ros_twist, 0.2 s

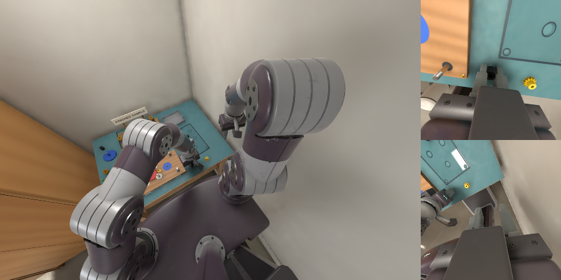R 249 -297 245, 0 -1 -100, -30 -95 1, 36. L 308 -109 18, 0 0 -100, -1 -100 0, 19. Base. Camera -1 -39 766, 44 -28 -85, -54 -84 0

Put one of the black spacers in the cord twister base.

right_twist: {linear: {x: 0.000, y: 0.000, z: 0.000}, angular: {x: 0.00, y: 0.00, z: 0.00}}
right_gripper: {position: 0.036}
left_twist: {linear: {x: 0.002, y: 0.002, z: 0.066}, angular: {x: 0.00, y: 0.00, z: 0.00}}
left_gripper: {position: 0.000}
cmd_vel: {linear: {x: 0.000, y: 0.000}, angular: {z: 0.00}}
